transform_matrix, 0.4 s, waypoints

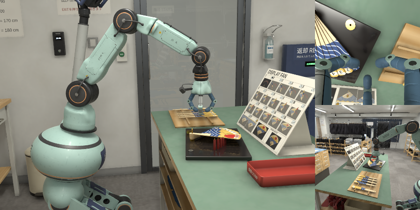R 479 -133 93, 2 6 -100, 32 94 7, 35, tips 0 -25 132, 22 13 133, -22 13 132. Base. Camera 110 -1499 452, 12 97 -22, 99 -13 -3
matrix: -0.947 0.321 0.021 0.479 0.322 0.945 0.063 -0.133 0.000 0.067 -0.998 0.093; gripper: 0.035; thumb: 0.000 -0.025 0.132; index: 0.022 0.013 0.133; middle: -0.022 0.013 0.132
base: 0.000 0.000 0.000

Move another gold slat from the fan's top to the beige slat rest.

matrix: -0.860 0.511 0.010 0.466 0.511 0.860 0.003 -0.298 -0.007 0.008 -1.000 0.076; gripper: 0.036; index: 0.022 0.012 0.133
